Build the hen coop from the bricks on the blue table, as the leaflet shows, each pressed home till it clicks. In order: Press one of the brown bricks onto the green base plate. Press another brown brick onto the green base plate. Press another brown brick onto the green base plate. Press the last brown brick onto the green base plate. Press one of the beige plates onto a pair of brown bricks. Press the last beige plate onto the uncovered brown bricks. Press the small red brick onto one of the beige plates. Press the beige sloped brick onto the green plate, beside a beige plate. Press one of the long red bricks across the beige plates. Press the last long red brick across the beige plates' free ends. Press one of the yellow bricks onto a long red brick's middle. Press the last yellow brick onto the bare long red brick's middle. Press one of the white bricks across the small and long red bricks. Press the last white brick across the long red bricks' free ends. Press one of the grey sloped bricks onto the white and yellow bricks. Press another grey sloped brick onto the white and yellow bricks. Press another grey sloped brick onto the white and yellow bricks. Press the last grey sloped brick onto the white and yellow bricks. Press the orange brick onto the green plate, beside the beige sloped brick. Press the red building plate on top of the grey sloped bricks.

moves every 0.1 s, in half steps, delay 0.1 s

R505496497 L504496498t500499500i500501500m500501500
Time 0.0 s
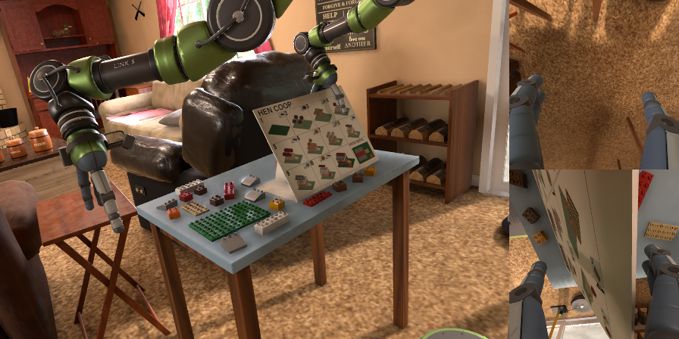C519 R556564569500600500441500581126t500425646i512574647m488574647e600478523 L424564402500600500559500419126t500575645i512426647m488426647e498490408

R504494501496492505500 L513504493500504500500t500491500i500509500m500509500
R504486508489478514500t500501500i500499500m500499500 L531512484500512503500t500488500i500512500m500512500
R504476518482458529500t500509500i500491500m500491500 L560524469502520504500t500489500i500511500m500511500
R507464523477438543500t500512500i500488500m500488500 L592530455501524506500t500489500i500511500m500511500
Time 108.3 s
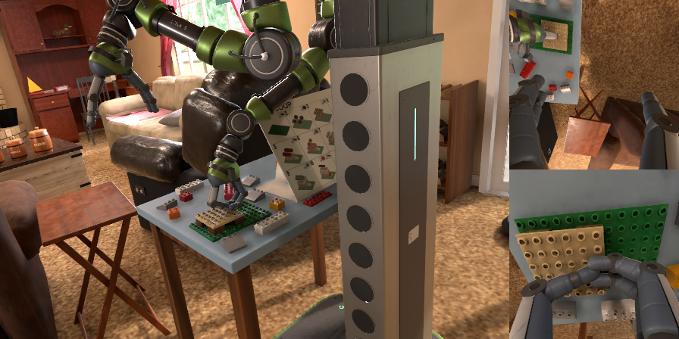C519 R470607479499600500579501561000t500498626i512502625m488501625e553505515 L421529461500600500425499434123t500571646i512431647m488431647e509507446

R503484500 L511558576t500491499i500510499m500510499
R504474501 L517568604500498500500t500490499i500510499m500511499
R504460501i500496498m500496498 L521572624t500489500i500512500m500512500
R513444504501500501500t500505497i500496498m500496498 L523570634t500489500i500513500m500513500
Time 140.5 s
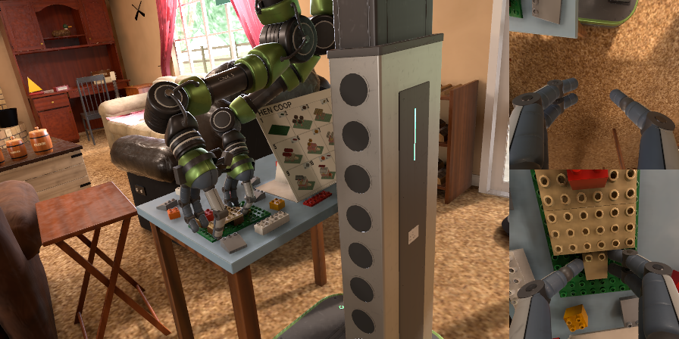C519 R476606484485599495439494579031t500478643i512526646m488525646e546503517 L468579406500600499565499424042t500530645i512471646m488471647e520502474

R513474509507500484500t500499500m500501500
R515492514508500477500t500497501i500501500
R515502514508500474500t500496501
R512502511t500496501m500501500
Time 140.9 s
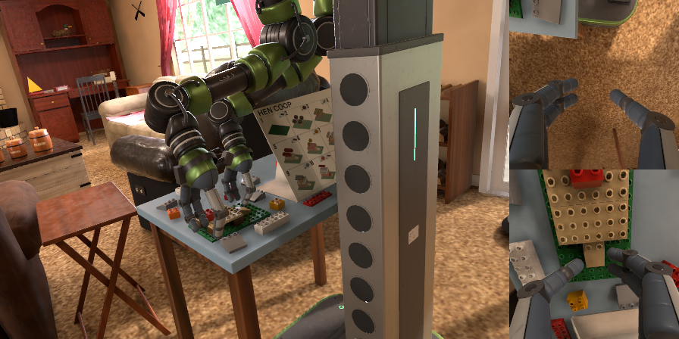C519 R478601486494600498439497579033t500476644i512526646m488526646e543502517 L468579406500600499565499424042t500530645i512471646m488471647e520502474

Rt500497501
Rt500498501
Rt500502501i500497500m500496500
R503500500t500504500i500496500m500495500
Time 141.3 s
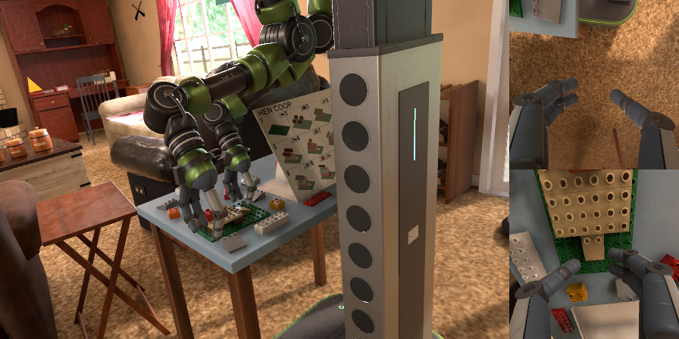C519 R479602487499600500439500579037t500472645i512526646m488526646e541501516 L468579406500600499565499424042t500530645i512471646m488471647e520502474

Rt500504500
Rt500504500i500496500m500495500
Rt500504500i500496500m500495500
Rt500504500i500496500m500495500
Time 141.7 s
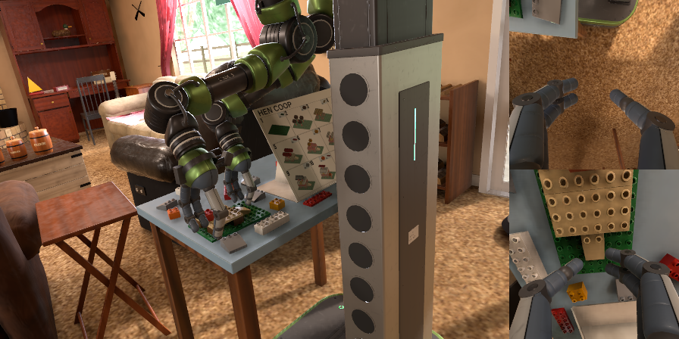C519 R479602487499600500439500579027t500477645i512522646m488521646e541501516 L468579406500600499565499424042t500530645i512471646m488471647e520502474

Rt500504500i500496500m500495500
Rt500504500i500496500m500495500
Rt500504500i500496500m500495500
Rt500504500i500496500m500495500
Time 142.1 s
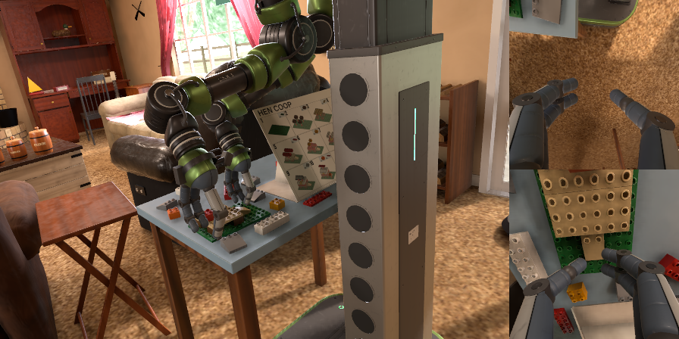C519 R479602487499600500439499579016t500482645i512517646m488515647e541501516 L468579406500600499565499424042t500530645i512471646m488471647e520502474

Rt500504500i500496500m500495500
Rt500504500i500496500m500495500
Rt500504500i500496500m500495500
Rt500504500i500496500m500495500
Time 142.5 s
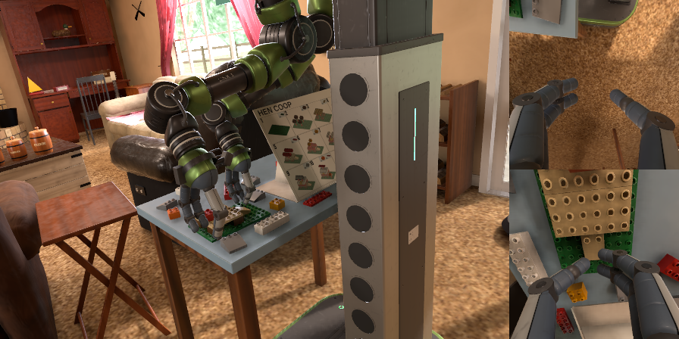C519 R479602487499600500439500579007t500487645i512512646m488509647e541501516 L468579406500600499565499424042t500530645i512471646m488471647e520502474

Rt500504500i500496500m500496500
Rt500504500i500496500m500497500
R503502500t500504500i500496500
R501512501t500504500i500496500
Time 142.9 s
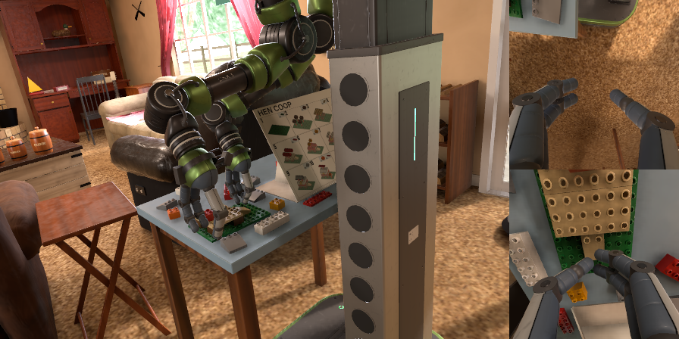C519 R479602487499600500439499579000t500492645i512508646m488505647e541501516 L468579406500600499565499424042t500530645i512471646m488471647e520502474

R501522501t500503499i500498499m500496499
R503530500t500513493i500490495m500489494
R507532501t500523485i500482490m500481489
R511532502t500528480i500479488m500476485
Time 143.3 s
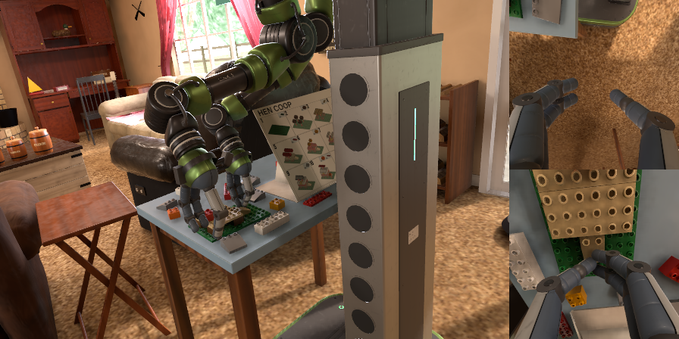C519 R479605487499600500439499579000t500496644i512503644m488502646e537499516 L468579406500600499565499424042t500530645i512471646m488471647e520502474

R519536504t500526482i500481491m500478487
R518532501t500522485i500484494
R511522500501500499500t500517488i500491498m500483490
Rt500513492m500486492
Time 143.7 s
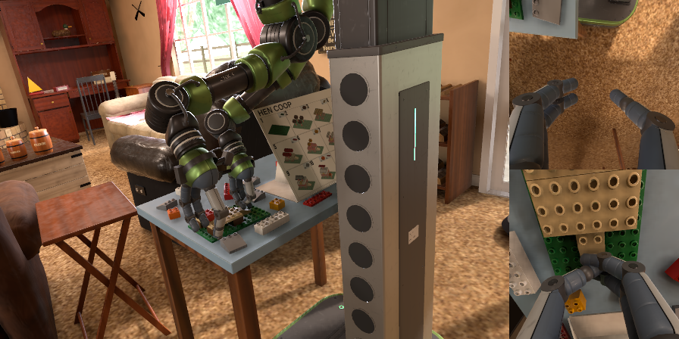C519 R481608488499600499439500579000t500508637i512490635m488494641e536499516 L469579406500600499565499424042t500530645i512471646m488471647e520502474

hold
hold
R504498498 L473500497
R503480500 L445500495
R500470500t500514491 L405498493501500501500
